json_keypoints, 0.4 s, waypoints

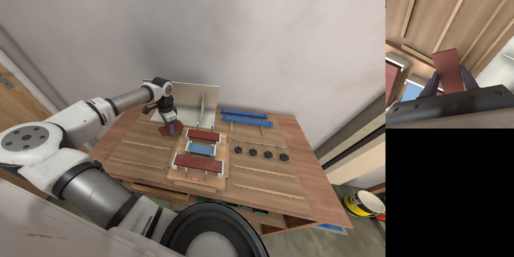R 640 283 121, 0 1 -100, 63 78 0, 49. Base. Camera 246 26 590, 66 22 -72, 32 -95 0
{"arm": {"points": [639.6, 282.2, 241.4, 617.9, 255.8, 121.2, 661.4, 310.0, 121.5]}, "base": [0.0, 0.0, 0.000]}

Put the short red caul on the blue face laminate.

{"arm": {"points": [613.2, 167.7, 246.1, 583.2, 155.8, 126.1, 642.9, 180.3, 126.1]}}
